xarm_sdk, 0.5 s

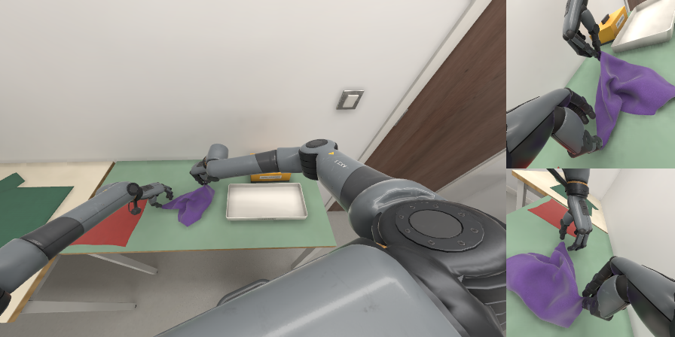R 621 25 91, -1 -1 -100, 64 77 -1, 0, tips 16 35 123, 24 50 125, 6 46 123, -14 43 56. L 617 216 43, -1 1 -100, -59 81 1, 33, tips 16 -22 124, 26 -72 125, 6 -72 125, -13 -40 67. Base. Camera 121 -28 739, 59 -23 -78, -36 -93 0
right.set_servo_cartesian([621.0, 25.3, 91.4, -179.4, -0.1, 140.4])
right.set_gripper_position(0)
right.move_thumb(16.5, 34.9, 122.9)
right.move_index(23.7, 49.9, 124.7)
right.move_middle(5.6, 46.1, 123.1)
right.move_ring(-13.6, 42.7, 56.0)
left.set_servo_cartesian([617.1, 216.0, 43.3, 179.5, 0.0, -144.1])
left.set_gripper_position(295)
left.move_thumb(16.3, -22.1, 124.1)
left.move_index(25.8, -71.8, 124.5)
left.move_middle(5.6, -72.1, 124.7)
left.move_ring(-13.1, -40.3, 66.7)
base.move(0.0, 0.0, 0.0)

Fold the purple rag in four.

right.set_servo_cartesian([621.4, 25.1, 90.4, -179.4, -0.1, 140.4])
right.set_gripper_position(1)
right.move_thumb(20.8, 63.9, 110.1)
right.move_index(22.7, 32.6, 116.7)
right.move_middle(5.6, 35.7, 116.2)
right.move_ring(-13.4, 42.6, 56.2)
left.set_servo_cartesian([614.5, 211.3, 46.0, 180.1, -0.1, -122.8])
left.set_gripper_position(348)
left.move_thumb(16.3, -19.1, 124.0)
left.move_index(26.1, -74.5, 124.5)
left.move_middle(5.6, -75.0, 124.7)
left.move_ring(-13.1, -40.2, 67.1)
